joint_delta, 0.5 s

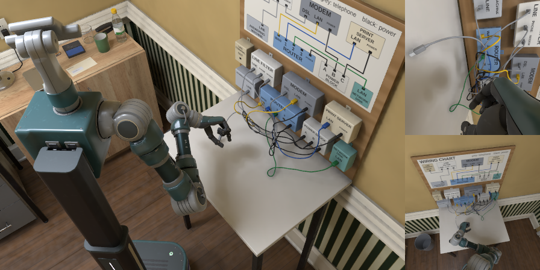R joints -18 24 4 131 -35 -109 18, 273 -413 140, -48 -53 -70, 73 -68 1, 13, tips 16 27 124, 15 66 125, 6 44 74, -10 40 66, -21 39 60. Torso joints 866. Base. Camera -626 -485 1248, 64 11 -76, 8 -99 -8

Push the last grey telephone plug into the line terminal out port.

R659400487400496453242499t500500500i500500500m500500500r500500500l500500500 B500500500
